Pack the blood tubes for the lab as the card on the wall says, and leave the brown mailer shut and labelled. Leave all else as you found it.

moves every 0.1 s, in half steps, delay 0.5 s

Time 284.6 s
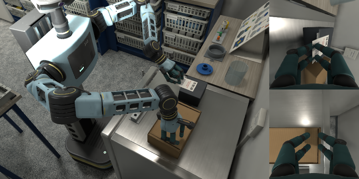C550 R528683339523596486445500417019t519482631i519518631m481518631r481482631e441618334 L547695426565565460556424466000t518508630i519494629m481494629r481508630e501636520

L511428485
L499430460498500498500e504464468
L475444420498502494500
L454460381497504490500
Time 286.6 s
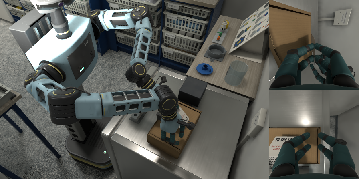C550 R528683339523596486445500417019t519482631i519518631m481518631r481482631e441618334 L529675365568557455547418467000t518507630i519495629m481495629r481506630e500627464

L500530504500498502500
L498544506500498504500
R502498504 L495546508502498506500
R513502519 L489544511505500508500t500490496i500508497m500508497
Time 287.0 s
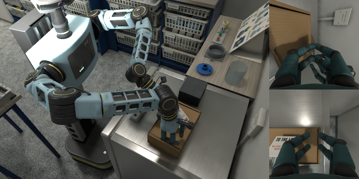C550 R528683339523596486445500417019t519482631i519518631m481518631r481482631e441618334 L529675365568557454547418468000t518507630i519495629m481495629r481506630e500627464

R528504534502500502500 L485538513507500510500
R543508553 L485532513509500513500
R554510562502500504500 L487526511509500515500
R560512568502500504500 L491522507509500515500
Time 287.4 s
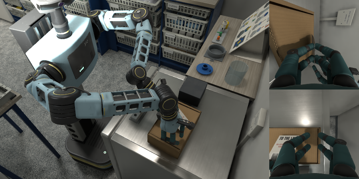C550 R528683339523596486445500417019t519482631i519518631m481518631r481482631e441618334 L529681365568559455549419468000t518507630i519495629m481495629r481506630e501630464

R560514568502500504500 L494516506507500512500
R548518557 L496514504507500510500
R533524542 L496510504507500509500
R517528523500500500500 L496506504506500506500
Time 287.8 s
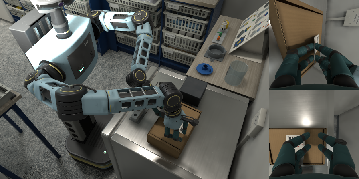C550 R534684345521597486445500417019t519482631i519518631m481518631r481482631e447620340 L527687367564565458554424464000t518506630i519494629m481495629r481506630e501632464

R505530510
R498530504 L496500502500500502500
R496526504
R496520504
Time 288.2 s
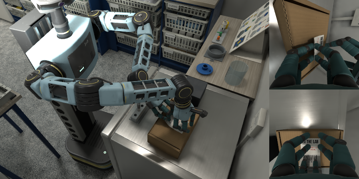C550 R543687355519597487445500417019t519482631i519518631m481518631r481482631e456625351 L527690367559571461559429461000t518506630i519494630m481495629r481506630e501633463

hold
Rr500499501 L500500502
Rm500501501
hold
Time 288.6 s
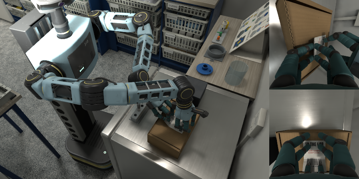C550 R543691356519597487445500417019t519482631i519518631m481518631r481482631e458628352 L526690367558572461560430460000t518506630i519494630m481494629r481506630e501633463

hold
Lt500495498i500505498m500505498r500493497
Rr500498502 Lt500501500i500501500m500501500r500501500
Rm500501502 Lt500502500i500498500m500498500r500502500
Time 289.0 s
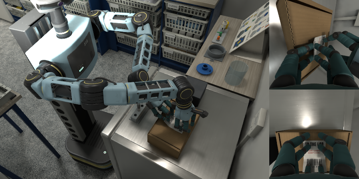C550 R543691356519597487445500417019t519482631i519518631m481518630r481483630e458628352 L526690367558572461560430461000t518506630i519494630m481494630r481506629e501633463

Lt500504500i500495500m500496500r500504500
Lt500508500i500491500m500491500r500507500
Rr500497502 Li500490501m500491501r500508501
Li500490501m500494501r500505501
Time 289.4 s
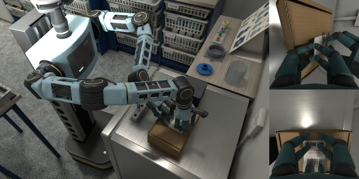C550 R543691356519597488445500417019t519482631i519518631m481518630r481483630e458628352 L526690367558572461560430461000t518507631i519494630m481494630r481507630e501634463

Li500492501r500503501
L500498502500506500500i500494501
L498496506500514500500
Rr500496502 L495496508500524500500
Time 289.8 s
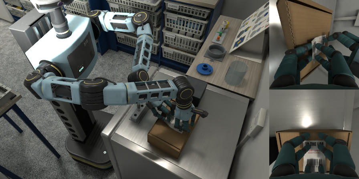C550 R543691356519597488445500417019t519482631i519518631m481518631r481483631e458628352 L526690367558572461560430461010t518514631i519487630m481487630r481513630e501633463

L495496510500528500500e512492533
L493496510500528500500
L493496512500526500500i500499500
Rm500502502 L491496513500520500500
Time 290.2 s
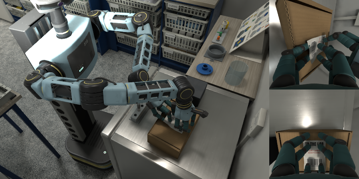C550 R543691356519597488445500417019t519482631i519518631m481518631r481483631e458628352 L526690367556572459558430458018t518516631i519481631m481484631r481516631e501633464

L489496513502514500500
L487496511500510500500i500503500
Rr500495502 L483496511
L481496515500506502500
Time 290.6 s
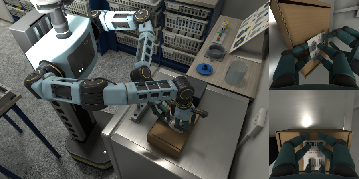C550 R543691356519598488445500417019t519482631i519518631m481518631r481483631e458628352 L525690368550572451552430451019t518516631i519481631m481484631r481516631e503632469

L477496519500506502500i500502500
L479496517
Rm500503501 L485498511500504500500
hold
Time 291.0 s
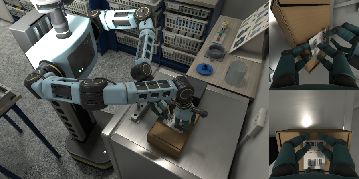C550 R543691356519597488445500417019t519482631i519518631m481518631r481483631e458628352 L523689370547572448548430447018t518516631i519482631m481484631r481516631e504632472

Rr500494502
hold
hold
hold
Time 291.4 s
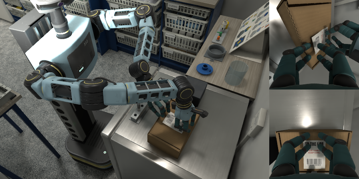C550 R543691356519597487445500417019t519482631i519518631m481517631r481483631e458629352 L519688372545572447547430446016t518516631i519484631m481484631r481516631e505631475

Rr500493502
L502502500
hold
hold
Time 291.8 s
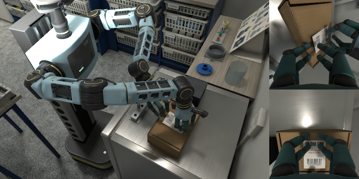C550 R543691356519597488445500417019t519482631i519518631m481518631r481483631e458629352 L519688372545572447547430446016t518516631i519484631m481484631r481516631e505631475

Rr500493502 L502500500
Rr500492502
hold
Rm500503502
R498518502m500504502 L511500511502504500500
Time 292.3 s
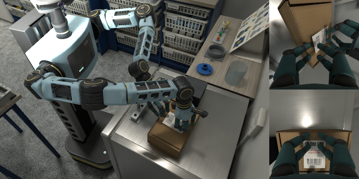C550 R543691356519597488445500417019t519482631i519518631m481518631r481483631e458629352 L519688372545572447547430446016t518516631i519484631m481484631r481516631e505631475

L530498532504510502500
L556494558504516502500
L577490579506524504500e512496595
Rm500505502 L587496586506526504500e508498595
L585506580506524502500
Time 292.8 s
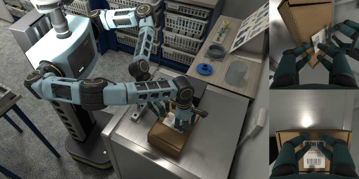C550 R543691356519597488445500417019t519482631i519518631m481517631r481482631e458629352 L520688372545572447547430445016t518516631i519484631m481484631r481516631e505631476

R493516510498500496500 L570518561504518502500
R484510525495500492500m500505502r500492503 L550530537
R471508538489502485500 L529528520
R457508543487502481500
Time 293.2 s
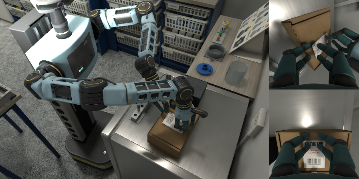C550 R543691356519597488445500417019t519482631i519518631m481517631r481482631e458629352 L528688381538574445542433439016t518516631i519484631m481484631r481516631e506631488

R447508545485500477500 L504508504
R439510544485500477500m500501501 Lm500496502
R437512538485500479500e466462476 Lm500495502
R438512524487500483500m500500501r500496501e468474474 Lm500494502
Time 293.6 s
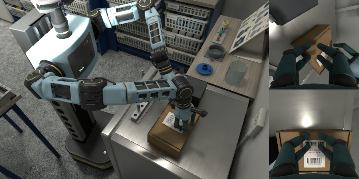C550 R543691357521597486445500417019t519482631i519518631m481519631r481482631e456625350 L539691391532576443537435434016t518516631i519484631m481484631r481516631e507633496

R456510503491500487500m500499500r500498500e474496468 Lm500493502
R481512481496500496500r500500501e486514471 Lm500492503
R510510465500500502500r500503500 Lm500491503
R533510456502500506500m500501500r500506499 Lm500490503
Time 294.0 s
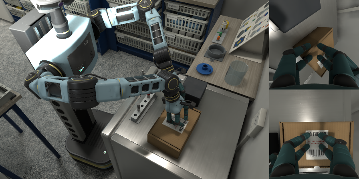C550 R535690364533592478444500417019t519482631i519518631m481521632r481479632e449616346 L539692392531576443537435434016t518516631i519484631m481488630r481516631e507634496

R547510453501500508500r500508499 Lm500490503
R553510453502500506500r500508499 Lm500489503
R555508457502500506500r500506499 Lm500488503
R553508459502500504500
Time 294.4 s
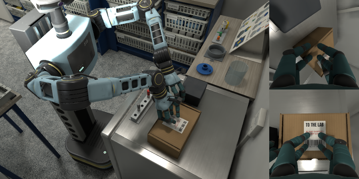C550 R529690365539588475444501417019t519482631i519518631m481518632r481473633e446616341 L539692392532576443537434434016t518516631i519484631m481488630r481516631e507634496

R542498467500500504500m500503501r500502500 L498496498m500487503
R528482476 L498480498m500486503
R513476487r500501500 L498472498
R502476496r500500501 Lm500488503
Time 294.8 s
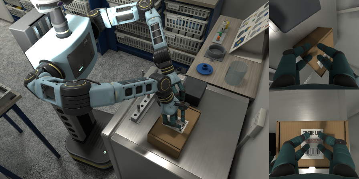C550 R536690358536590477444501417019t519482631i519518631m481517631r481482631e449621342 L540692392532576443537434434016t518516631i519484631m481487630r481516631e507634496

Rm500499500r500498500 Lm500495501
Lm500506499
Lm500509498
Lm500509498
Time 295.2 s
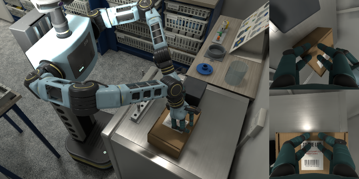C550 R543689354533592477444500417019t519482631i519518631m481518631r481484631e452624345 L540690391532576443537435434016t518516631i519484631m481482631r481516631e506633496

hold
hold
R496498500 L496498502
L496496502
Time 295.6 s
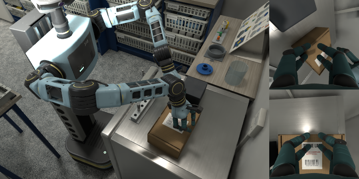C550 R543687354534591477444499417019t519482631i519518631m481518632r481483631e452623345 L540688391532576443537435434016t518516631i519484631m481477633r481516631e506632496

hold
R498498500 L496498500
hold
hold
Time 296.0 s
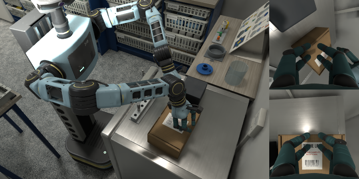C550 R543687353534591477444499417019t519482631i519518631m481518632r481482631e452623345 L540688391532576443537435434016t518516631i519484631m481483631r481516631e506632496

hold
R494478500t500494500i500506500m500506499r500494500 L498476504t500506500i500494500m500494500r500506500
R488456495t500490500i500510500m500510499r500490500 L497450510t500512500i500488500m500488500r500512500
R467430480 L496416530m500489500
R444414464t500494500m500506500 L493394552r500508500
R423408449 L492382568t500503500e478458565
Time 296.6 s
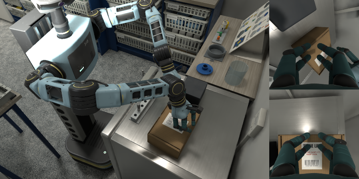C550 R543687353534591477444499417019t519482631i519518631m481518632r481482631e452623345 L539688391532576443537435434016t518516631i519484631m481484631r481516631e506632497

R414408442 L491384574
R410412438 L492400564
R414418440 L495424552
R427432449e432478468 L496454532
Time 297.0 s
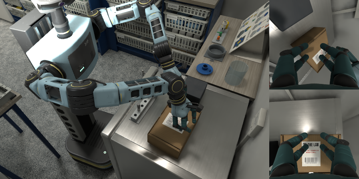C550 R541680352534591477444499417036t519473631i519526631m481526631r481474631e448618341 L539680394532576443537435434036t518526631i519474631m481474631r481525631e505628501

R444448462 L499476516
R465468478
hold
hold
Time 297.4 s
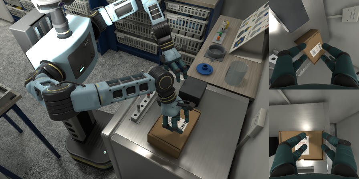C550 R528665342534591477444500417039t519472631i519528631m481528631r481472631e434612332 L538662404532575443537434434040t518528631i519472631m481472631r481528631e501623511

hold
hold
hold
hold
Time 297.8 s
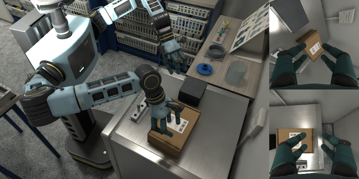C550 R520657336534591477445500417039t519472631i519528631m481528631r481472631e427610329 L538658407532576443537435434040t518528631i519472631m481472631r481528631e500622512

hold
hold
hold
hold
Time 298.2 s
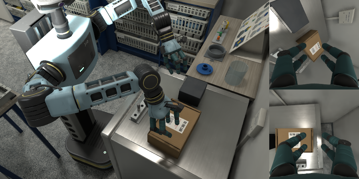C550 R519657336534591477444499417039t519472631i519528631m481528631r481472631e427610329 L538658407532576443537435434040t518528631i519472631m481472631r481528631e500622512

hold
hold
hold
hold
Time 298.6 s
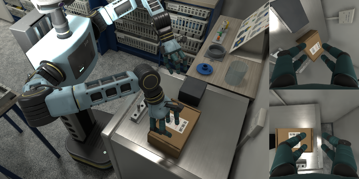C550 R519657336534591477444499417039t519472631i519528631m481528631r481472631e427610329 L538658407532576443537435434040t518528631i519472631m481472631r481528631e500622512

done
